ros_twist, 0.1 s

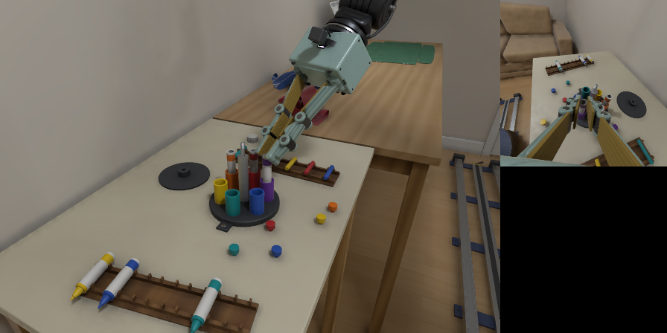R 715 -80 122, 30 64 -70, 91 -42 0, 16. Camera 497 432 407, 40 -77 -50, -89 -45 -2

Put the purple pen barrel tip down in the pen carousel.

twist: {linear: {x: 0.001, y: 0.002, z: -0.019}, angular: {x: 0.00, y: 0.00, z: 0.00}}
gripper: {position: 0.007}
